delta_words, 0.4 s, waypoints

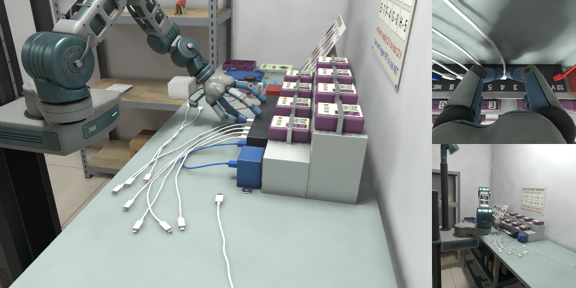R 84 424 1069, 68 71 -17, 66 -49 57, 78, tips 0 -14 157, 16 0 158, 0 83 157, -87 0 158. Base. Camera 1276, 0 44 90, 100 1 0

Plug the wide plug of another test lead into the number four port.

R right 12 up 2 near 6 tipaway 0 close 14t500504500i490500496m500501500r500500500 B500500500
